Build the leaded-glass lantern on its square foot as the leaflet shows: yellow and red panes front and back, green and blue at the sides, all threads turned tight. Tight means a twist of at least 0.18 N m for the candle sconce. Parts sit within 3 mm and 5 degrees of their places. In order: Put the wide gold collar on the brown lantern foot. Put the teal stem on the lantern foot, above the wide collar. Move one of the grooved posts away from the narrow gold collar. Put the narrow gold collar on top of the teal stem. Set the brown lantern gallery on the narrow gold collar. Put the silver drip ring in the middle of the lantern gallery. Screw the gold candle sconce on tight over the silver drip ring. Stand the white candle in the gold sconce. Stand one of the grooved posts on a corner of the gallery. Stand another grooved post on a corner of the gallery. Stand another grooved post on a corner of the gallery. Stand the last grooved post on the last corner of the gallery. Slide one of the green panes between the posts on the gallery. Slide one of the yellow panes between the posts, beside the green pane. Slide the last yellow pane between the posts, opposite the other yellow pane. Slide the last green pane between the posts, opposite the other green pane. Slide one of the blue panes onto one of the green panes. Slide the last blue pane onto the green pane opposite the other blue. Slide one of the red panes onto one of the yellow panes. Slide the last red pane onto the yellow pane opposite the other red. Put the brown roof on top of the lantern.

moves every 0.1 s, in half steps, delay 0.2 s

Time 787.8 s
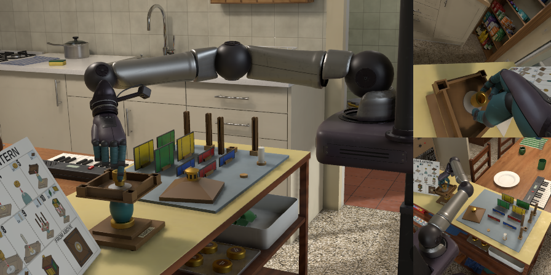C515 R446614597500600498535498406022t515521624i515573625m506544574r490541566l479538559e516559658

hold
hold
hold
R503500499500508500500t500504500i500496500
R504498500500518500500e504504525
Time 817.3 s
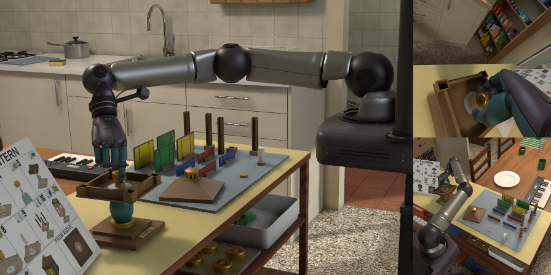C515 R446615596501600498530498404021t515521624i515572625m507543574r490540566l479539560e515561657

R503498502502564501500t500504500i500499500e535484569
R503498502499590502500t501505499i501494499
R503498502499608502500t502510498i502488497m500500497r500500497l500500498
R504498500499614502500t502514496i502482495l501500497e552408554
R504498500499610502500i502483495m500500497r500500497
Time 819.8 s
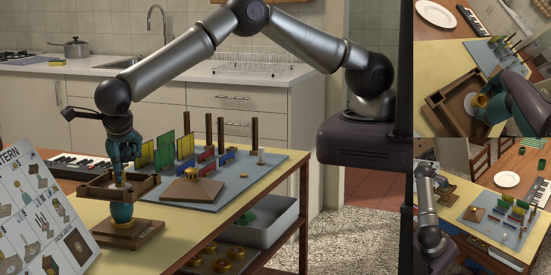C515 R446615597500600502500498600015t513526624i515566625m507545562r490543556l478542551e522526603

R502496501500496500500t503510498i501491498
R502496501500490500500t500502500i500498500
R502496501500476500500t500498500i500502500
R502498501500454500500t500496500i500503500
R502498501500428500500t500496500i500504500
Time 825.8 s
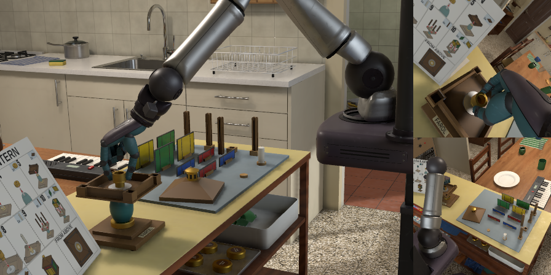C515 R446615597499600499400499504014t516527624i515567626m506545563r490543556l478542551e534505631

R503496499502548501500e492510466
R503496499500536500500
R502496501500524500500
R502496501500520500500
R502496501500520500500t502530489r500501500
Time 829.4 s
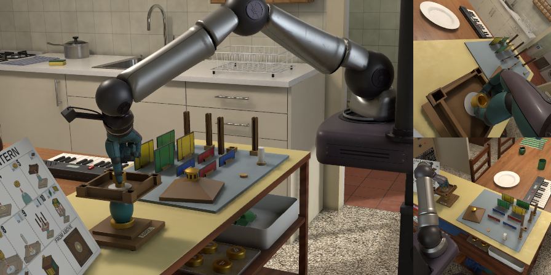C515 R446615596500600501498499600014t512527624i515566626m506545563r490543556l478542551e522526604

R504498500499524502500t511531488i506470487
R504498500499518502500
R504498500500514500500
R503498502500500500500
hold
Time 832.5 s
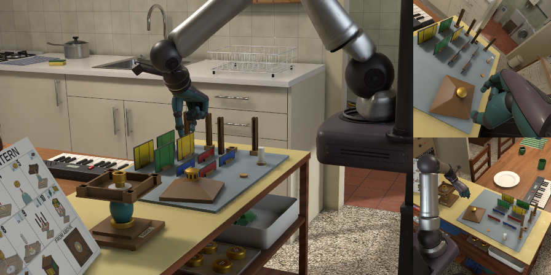C515 R486602649499600501549500587027t515517624i515576625m506543574r490540566l479539559e544496627

R585528607500538500500
R583532606500538500500
R583534606500536500500
R584536604500534500500
R584538604500532500500e497514555
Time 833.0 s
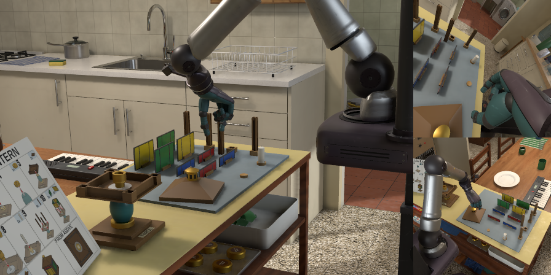C515 R504609673500600501572500569027t515517624i515576625m506543574r490540566l479539559e547495636

R584540604500530500500e494520561
R583544603500528500500e493524562
R579548601500526500500e490530563
R576550594500524500500e490536563
R564550579500518500500e489536558
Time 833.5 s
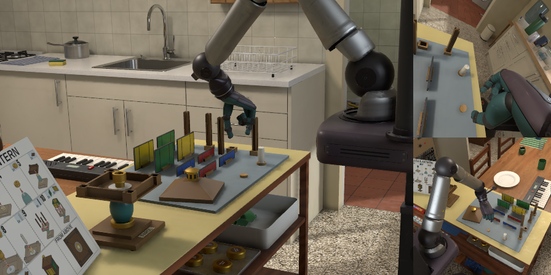C515 R522618696500600500587500550027t515517624i515576625m506543574r490540566l479539559e546498648

R549546557500512500500
R528530532
R513514514
hold
hold
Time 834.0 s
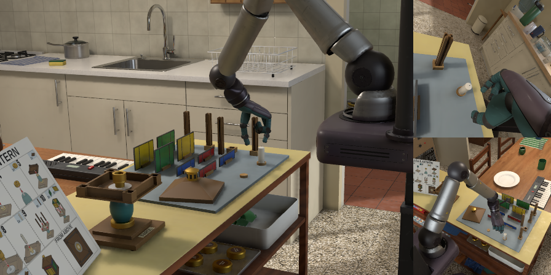C515 R535628712500600500593500538027t515517624i515576625m506543574r490540566l479539559e544505660

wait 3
R501500498
hold
hold
B500496500
B501485500
B501474500
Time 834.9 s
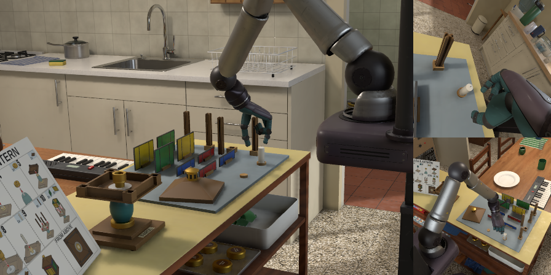C515 R535629712500600500593500538027t515517624i515576625m506543574r490540566l479539559e543506660

B501472500
B501482500
hold
hold
hold
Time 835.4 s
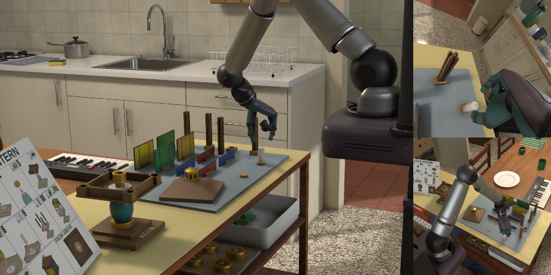C515 R540629723500600499593500538027t515517624i515576625m506543574r490540566l479539559e548506670

hold
hold
hold
hold
hold
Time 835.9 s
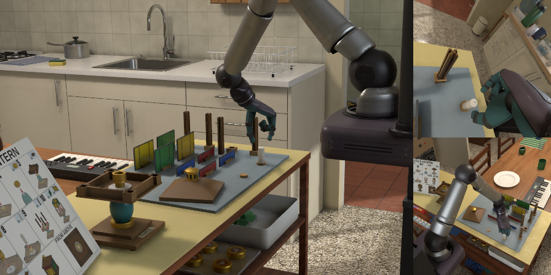C515 R539629721500600500593500538027t515517624i515576625m506543574r490540566l479539559e548506669

R501520498t500501500i500498500
R502540497t501508499i501492499m500500499r500500499
R502554497t500504500i500496500m500501500r500500501
R501550498t501510499i501491499m500500499r500500499
R503532499t500500501i500501501m500500501r500500501
R503514499t501508499i501492499m500500499r500500499l500501499
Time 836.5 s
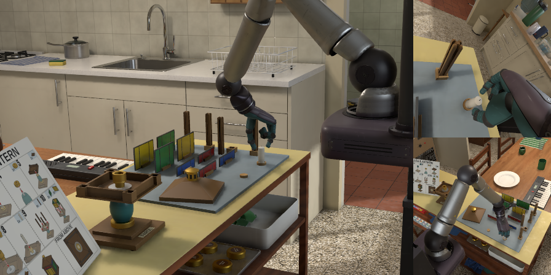C515 R539636721500600500593500538020t515522624i515571625m506544573r490540566l479539559e545509671

Rt499496501i499503501m500500501r500500501l500500501
Rl500500501
hold
Rt500505500i500495500
hold
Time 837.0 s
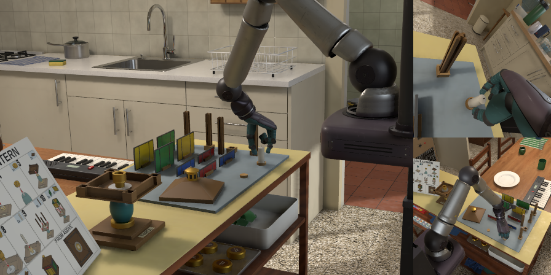C515 R539639721500600500593500538019t515523625i515570626m506543574r490540567l479539560e543512672

Ri500494500r500500499
Rt500505500i500494500
Ri500494500
Rt500504500i501494500
Rt500502499i501497499
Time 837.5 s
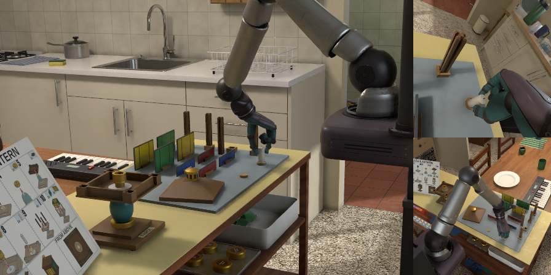C515 R539639721500600500593500538009t515530625i515563626m506543574r490540566l478539560e543512672

Rt500506498i501493498m500500499r500500499l500500499
Rt501511497i502489496m500500497r500500497l501500497
Rt501512496i501489496
Rt501512496i501488496m500500497r500500497l501501497
Rt501512497m500500497r500500497l501501497
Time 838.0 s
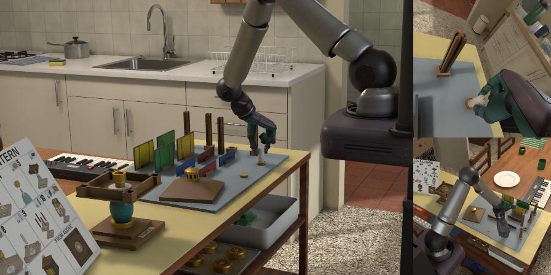C515 R539639721500600500593500538007t515531624i516561626m506544572r490540564l479539558e543512671

R500496500m500500497
R497476496m500500497r500500497l500500498
R492452489500498500500m500500497r500501497l500500498
R479426468500494500500
R465414448500488500500m500500497r500501498l500501498e534442450
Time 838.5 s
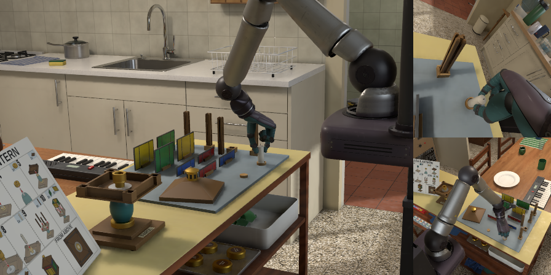C515 R538637721500600500593500538007t515531624i515561625m506544568r490540560l479540554e543511671

R449414426500484500500e532442442
R439422416500480500500m500500497r500501498e527452439
R431434405500476500500e521462438
R428442403500474500500m500501498l500501499
R427448400500472500500r499501499
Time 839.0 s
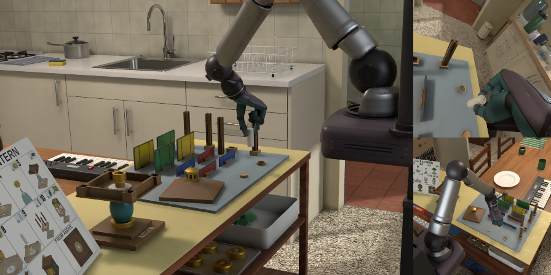C515 R529619707500600500588500548007t515531624i515561625m507544564r490541557l479541552e550499660

R425454399500470500500
R425458397498468499500
R423462396498466499500
R423466396500464500500
R423468396499462502500e493498467
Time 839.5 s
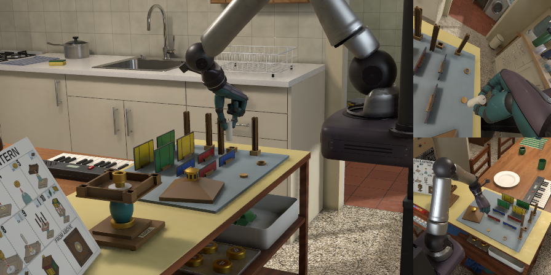C515 R511608684500600500575500567007t515531624i515561625m507545563r490542556l478542551e552494647

R424472394499462502500
R423474396499462502500
R424476394500462500500
R424478394500462500500
R424478394500462500500
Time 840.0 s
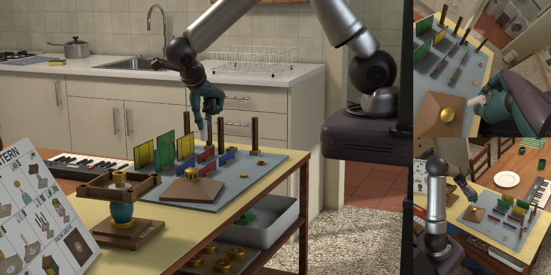C515 R494602661500600500552500585007t515531624i515561625m507545563r490542556l478542551e551494639

R424482394500462500500
R421484395499462502500e467530468
R422486393499462502500
R421486395499464502500
R422488393500466500500
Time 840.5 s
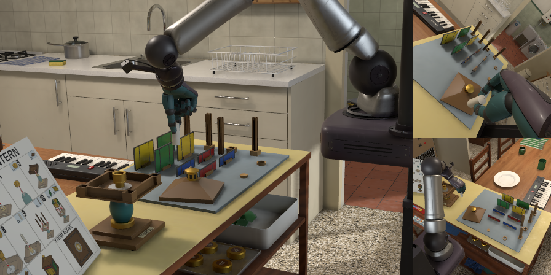C515 R476598637500600500525500597007t515531624i515561625m507545563r490542556l478542551e545499630

R422492393500468500500
R422494393499470502500
R424498394499472502500
R426504398499474502500t502512497i502489497r500501500
R438514413499480502500
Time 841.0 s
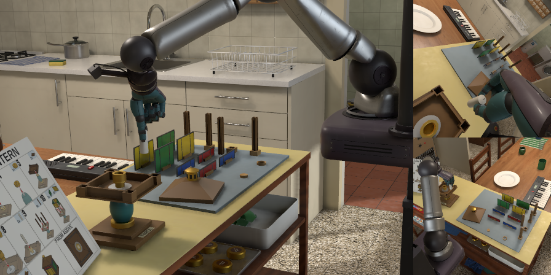C515 R458596612501600500500500600007t515531624i515561625m507545563r490542556l478542551e536509620

R453520435499486502500
R474514465499492502500
R492506486
hold
hold
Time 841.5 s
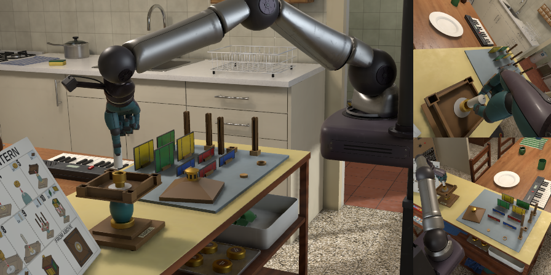C515 R446599597501600500488500599007t516531624i516561626m507545563r490543556l478542551e528523609

hold
R504502500e494504506
R504506500499500502500
R506510501
R506510501
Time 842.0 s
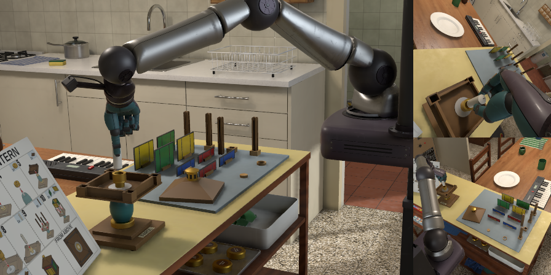C515 R446599596500600500487500599007t516531624i516561626m507545563r490543556l478542551e528524609

R503512502
R503514502
R503518502
R503520502
R504522500
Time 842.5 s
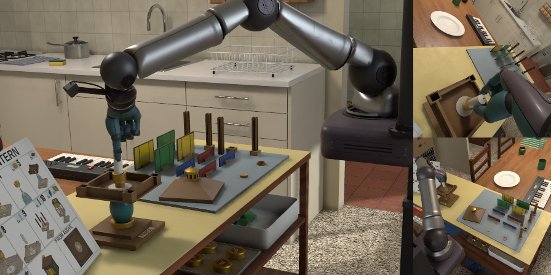C515 R446603596500600500487500599007t516531624i516561626m507545563r490543556l478542551e528524610

R504520500
R504512500
R502504501
hold
hold
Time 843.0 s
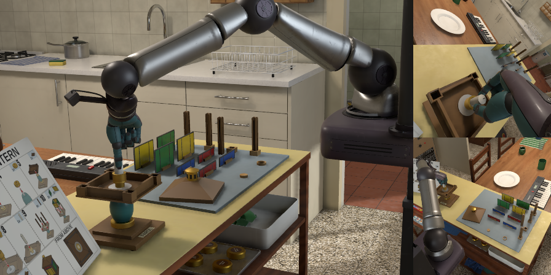C515 R447607596500600500488500599007t516531624i516561626m507545563r490543556l478542551e527526609

hold
Rt501506498i501494498
R503498502t501500500i500499500
Rt500498500i500502500
R503492502t500496500i500504500
R504470505t500492500i500509500m500500502r500499502l500499501
R508444514i499508500m500497504r500500504l500499503
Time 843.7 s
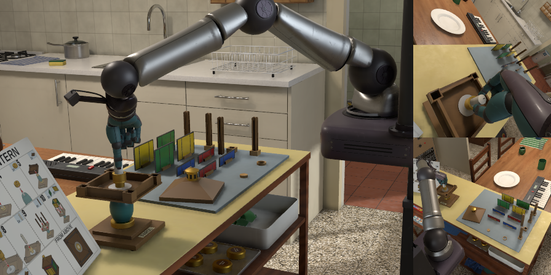C515 R446607596500600500487500599009t516530624i516562626m507545563r490543556l478542551e527526609

R519426540501502503500t499497500i499504500m500498508r500499504
R532422570502506501500m500499507r500497504l501499505
R542434597500508500500m500501506r500497504
R548450611500510500500m500500502r500498504l500500503
R550470619500510500500m500500502r500500502l500500502e542438564
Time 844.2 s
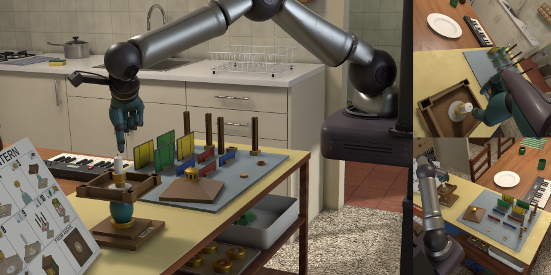C515 R449596602499600500489500599018t515523624i515570626m507542570r490541560l478540555e531517613

R553480623501512498500m500501502r500500502l500500502e539448562
R553488623501514498500e537456557
R553492623501514498500r500500502e536460550
R553500623502514501500r500501501l501499501e534466546
R552502625502514501500
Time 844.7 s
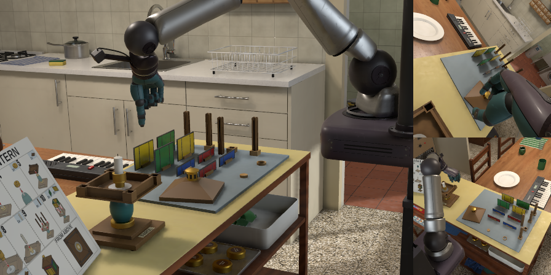C515 R459589628499600500497500600018t515524624i515570626m507544574r490539565l478540559e541502627

R553506623502516501500
R553508623501516498500
R553512623501516498500
R553512623501516498500
R553514623502516501500
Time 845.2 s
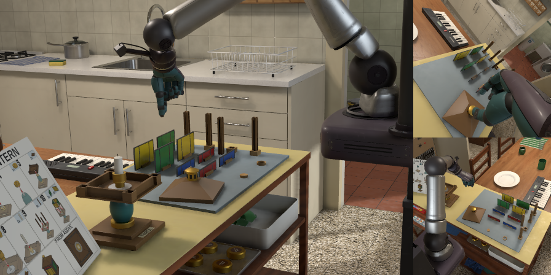C515 R470590656499600501509499600019t515524624i515570626m507544574r490540566l479539560e548496637

R553516623502516501500e512496541
R553520623503516499500e508500543
R553520623501516498500
R553522623501516498500
R551522622500516500500
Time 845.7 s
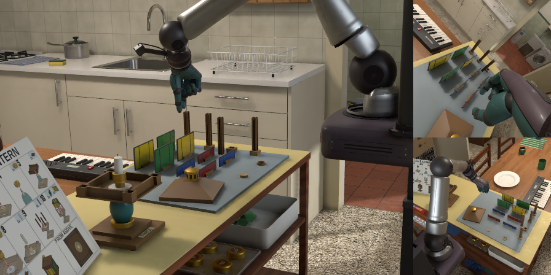C515 R481594683500600502521498598019t515524624i515570626m507544574r490540566l479539560e552494645

R552524620502516501500
R552526620502514501500
R552528620502514501500
R550530619501512498500e492526555
R550532619501512498500e492530560
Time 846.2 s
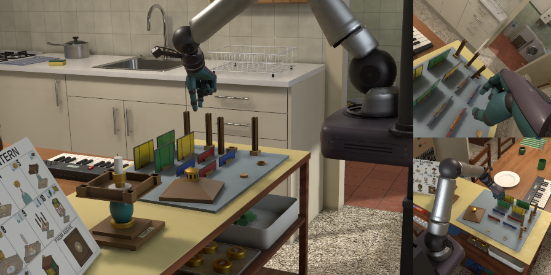C515 R492599711501600502532498595019t515524624i515570626m507544574r490540566l479539560e552496654

R550536619502512501500e493534562
R551540618502512501500
R550542612502510501500
R540542593
R532540570502504501500
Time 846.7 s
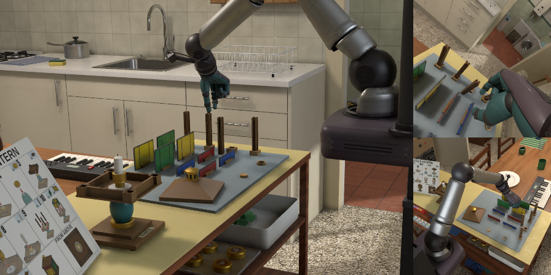C515 R503607737501600502541497591019t515524624i515570626m507544574r490540566l479539560e550503667

R519526540
R509512516
R503502504
R501500498500502500500
hold
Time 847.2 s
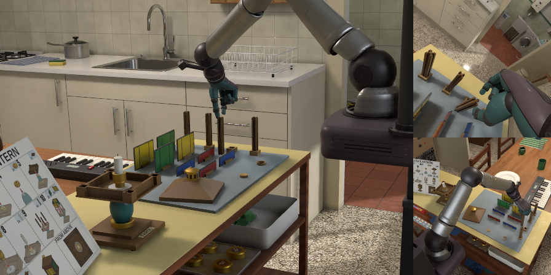C515 R508615752501600503544497590019t515524624i515570626m507544574r490540566l479539560e548509675

R501498498
R501500498t500501500i500497499
R500510500t500502500i500498500
R500524500501500498500
R502530501
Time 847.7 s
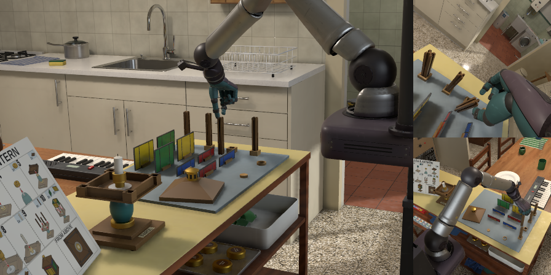C515 R508615752501600503545497589017t515524624i515569625m507544574r490540566l479539560e548509676

R503530499
hold
R503508499
hold
hold
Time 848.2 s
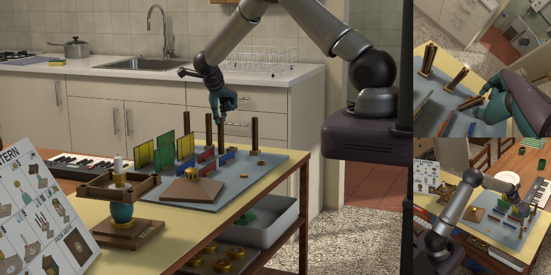C515 R508620752502600503545496589016t515526624i515568626m507544574r490540566l479539560e545513676

hold
Rt500505500i500493500
hold
Ri501493499
Rt500504500i501492500
Rt500504500i501494500
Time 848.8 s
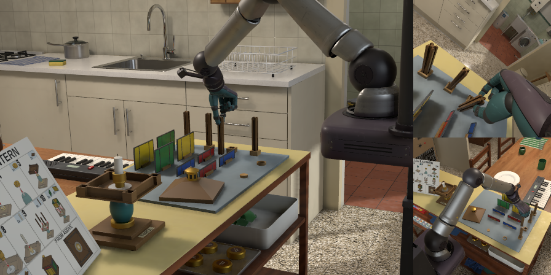C515 R508621752502600503545496589009t515530624i515563626m507544574r490540566l479539560e545513676

Rt500504500i501494500
Rt500504499i500495498
Rt501509497i502490496m500500498r500500498l500500498
Rt501515495i502486494m500500497r500500497
Rm500500497l501500497
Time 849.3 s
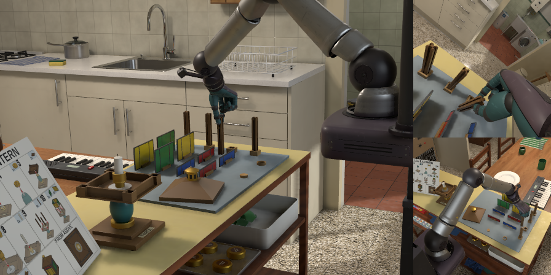C515 R508621752502600503545496589005t515531625i516558626m507544574r490540566l479539560e545513676

Rt501516495i502486495m500500497r500500497
Rm500500497r500500497l501501497
R500486496m500500497
R499464490500498500500i503485495m500500497r500500497l500500498
R489438474500494500500t502514496m500500497l500500498e522462480
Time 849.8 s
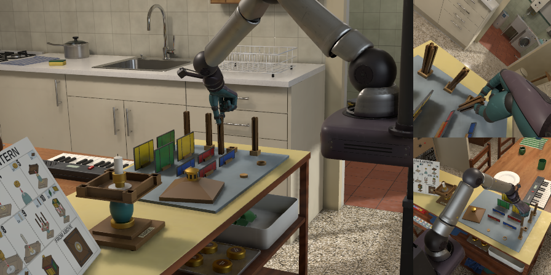C515 R508621752502600503545496589003t515533624i516558626m507544569r490540561l479540555e545513676

R476420448500490500500m500500497r500501497l500500498e528450465
R463416422500484500500
R453424403500480500500m500500497r500501498l500501498
R449434394500476500500
R446444388500474500500
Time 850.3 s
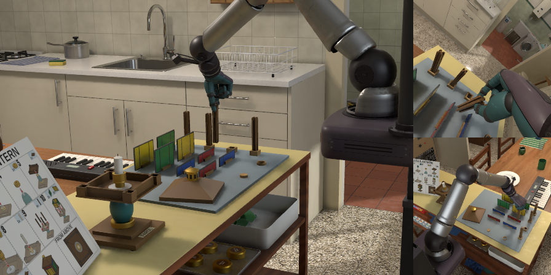C515 R503607742502600503539496592003t515532624i517557626m507544565r490541558l479540553e550505671

R444452387500470500500t503515495m500501499r499501499l500501499
R443458384500468500500e519470453
R443462384498466499500
R444466382497466501500i501485494r500502499
R442468381497464501500
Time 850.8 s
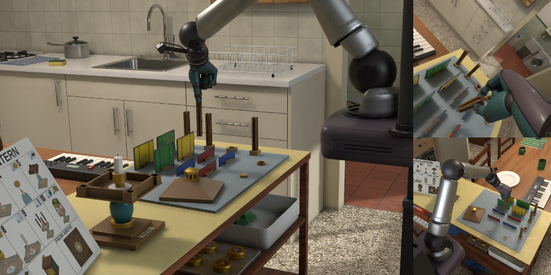C515 R491595717501600504518496598004t515533624i517557626m507545563r490542556l478542551e554495657

R442472378500462500500
R442474381500462500500
R442476381500460500500
R442478381500460500500e501496478
R442480378499458502500
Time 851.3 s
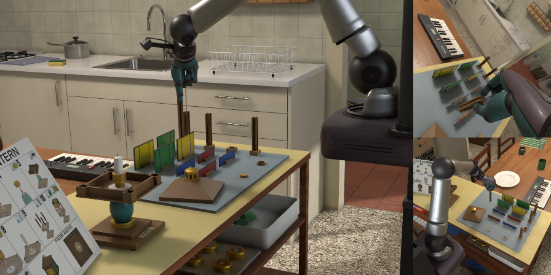C515 R477589690500600504489496599004t516533624i516557626m507545563r490543556l478542551e557491648

R441482380499458502500
R442482381497458501500
R442484381500458500500
R443486379500458500500
R443488379500460500500
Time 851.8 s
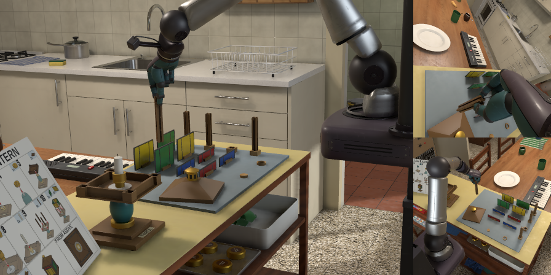C515 R464585663499600503458497591004t516533624i516557626m507545563r490543556l478542551e556491643

R442488378499460502500
R441490380499462502500e465522485
R441492380499462502500
R442492381500464500500
R443494379500464500500
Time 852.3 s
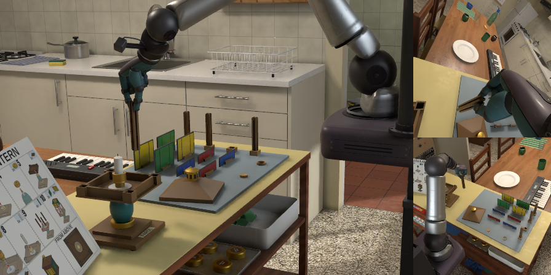C515 R450583636498600503432496574004t516533624i516557626m507545563r490543556l478542551e551494638

R443496379499466502500
R443498379497466501500
R442502381497470501500
R442506381499472502500e443564459
R450512392499476502500
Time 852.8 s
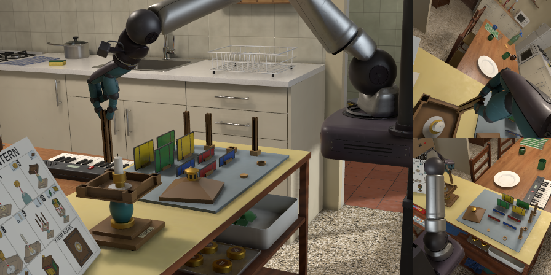C515 R436582609498600502415497553004t516533624i516557626m507545563r490543556l478542551e541502631

R459518413499482502500
R474518444499488502500
R488512473
hold
hold
